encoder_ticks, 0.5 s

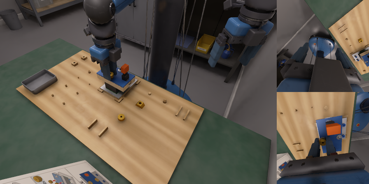R joints 21 -3 98 0 -95 -72, 395 -335 110, 0 0 -100, -78 63 0, 23. L joints -24 12 96 0 -108 24, 468 40 202, 0 0 -100, 0 -100 0, 94. Torso joints 845. Base. Camera 823 -280 481, -66 8 -74, 10 99 2
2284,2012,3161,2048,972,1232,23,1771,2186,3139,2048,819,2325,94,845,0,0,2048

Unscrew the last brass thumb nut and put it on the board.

2284,2012,3163,2049,969,459,0,1772,2186,3139,2048,819,2324,94,845,0,0,2048
